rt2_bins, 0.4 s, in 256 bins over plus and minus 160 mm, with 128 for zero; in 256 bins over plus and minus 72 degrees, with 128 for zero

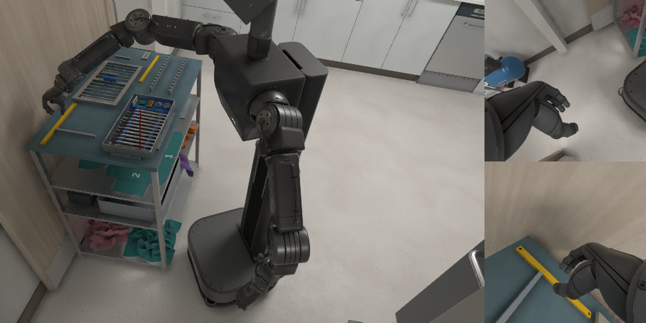R 652 -416 932, -1 1 -100, 91 -42 -1, 26, tips 13 20 105, 20 59 106, 5 59 105, -8 34 55, -18 33 50. L 141 380 596, -26 0 -97, -97 0 26, 30, tips 13 -18 105, 18 -61 105, 3 -60 105, -10 -61 102, -23 -62 92. Base. Camera 476 774 1807, -34 -61 -72, -92 38 11

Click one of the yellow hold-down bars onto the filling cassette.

0 132 115 101 128 128 124 171 128 128 128 128 128 128 128 128 128 128 128 128 128 128 128 128 128 128 128 128 128 161 128 128 128 128 128 128 128 128 128 128 128 128 128 128 128 128 128 128
